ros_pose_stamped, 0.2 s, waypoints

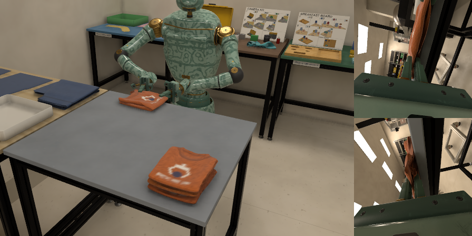R 647 -65 17, 96 27 0, -1 1 -100, 8. L 650 68 17, 97 -25 -1, -1 0 -100, 8. Base. Camera 2030 778 686, -81 -36 -45, -42 91 3
right_pose: {position: {x: 0.6469, y: -0.0648, z: 0.0166}, orientation: {x: -0.561, y: 0.432, z: -0.424, w: 0.565}}
right_gripper: {position: 0.0080}
left_pose: {position: {x: 0.6495, y: 0.0678, z: 0.0166}, orientation: {x: -0.434, y: 0.562, z: -0.558, w: 0.430}}
left_gripper: {position: 0.0076}
base: {forward: 0.0000, left: 0.0000, turn_left: 0.000}

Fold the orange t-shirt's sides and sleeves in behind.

right_pose: {position: {x: 0.6479, y: -0.0649, z: 0.0163}, orientation: {x: -0.563, y: 0.431, z: -0.422, w: 0.565}}
right_gripper: {position: 0.0070}
left_pose: {position: {x: 0.6495, y: 0.0678, z: 0.0166}, orientation: {x: -0.433, y: 0.562, z: -0.557, w: 0.431}}
left_gripper: {position: 0.0046}
base: {forward: -0.0001, left: -0.0002, turn_left: 0.000}
